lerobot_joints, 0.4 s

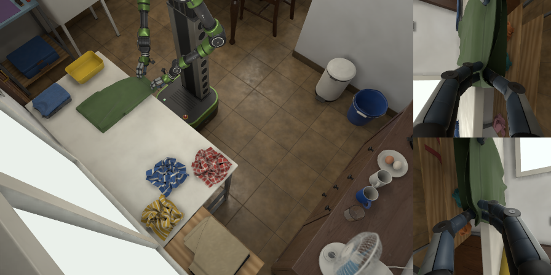R joints -40 -31 86 -6 -23 23, 317 -69 246, 85 42 -32, 34 3 94, 0, tips 0 -14 144, 12 1 145, -12 1 146. L joints -41 -31 86 -9 -23 26, 317 68 246, 85 -42 -32, -34 3 -94, 0, tips 0 8 146, 12 -6 147, -12 -7 148. Torso joints 787. Base. Camera 851 1135 1827, -29 -31 -91, -68 73 -3
{"right_j1.pos": -39.9, "right_j2.pos": -31.4, "right_j3.pos": 86.0, "right_j4.pos": -6.4, "right_j5.pos": -23.0, "right_j6.pos": 23.1, "right_grip.pos": 0, "right_thumb_x.pos": 0.0, "right_thumb_y.pos": -14.1, "right_thumb_z.pos": 144.1, "right_index_x.pos": 11.5, "right_index_y.pos": 0.5, "right_index_z.pos": 145.2, "right_middle_x.pos": -11.5, "right_middle_y.pos": 1.3, "right_middle_z.pos": 146.1, "left_j1.pos": -40.9, "left_j2.pos": -31.3, "left_j3.pos": 85.8, "left_j4.pos": -8.6, "left_j5.pos": -23.1, "left_j6.pos": 25.8, "left_grip.pos": 0, "left_thumb_x.pos": 0.0, "left_thumb_y.pos": 8.1, "left_thumb_z.pos": 145.9, "left_index_x.pos": 11.5, "left_index_y.pos": -6.4, "left_index_z.pos": 147.3, "left_middle_x.pos": -11.5, "left_middle_y.pos": -7.2, "left_middle_z.pos": 147.5, "t1.pos": 787.0, "forward.pos": 0.0, "left.pos": 0.0, "turn_left.pos": 0.0}

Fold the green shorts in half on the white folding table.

{"right_j1.pos": -39.9, "right_j2.pos": -31.4, "right_j3.pos": 86.0, "right_j4.pos": -6.4, "right_j5.pos": -23.0, "right_j6.pos": 23.2, "right_grip.pos": 19, "right_thumb_x.pos": 0.0, "right_thumb_y.pos": -22.1, "right_thumb_z.pos": 145.3, "right_index_x.pos": 11.5, "right_index_y.pos": 21.5, "right_index_z.pos": 146.1, "right_middle_x.pos": -11.5, "right_middle_y.pos": 22.0, "right_middle_z.pos": 146.3, "left_j1.pos": -40.9, "left_j2.pos": -31.3, "left_j3.pos": 85.8, "left_j4.pos": -8.6, "left_j5.pos": -23.1, "left_j6.pos": 25.8, "left_grip.pos": 19, "left_thumb_x.pos": 0.0, "left_thumb_y.pos": 22.4, "left_thumb_z.pos": 145.5, "left_index_x.pos": 11.5, "left_index_y.pos": -21.4, "left_index_z.pos": 146.4, "left_middle_x.pos": -11.5, "left_middle_y.pos": -21.8, "left_middle_z.pos": 146.7, "t1.pos": 787.0, "forward.pos": 0.0, "left.pos": -0.1, "turn_left.pos": 0.0}
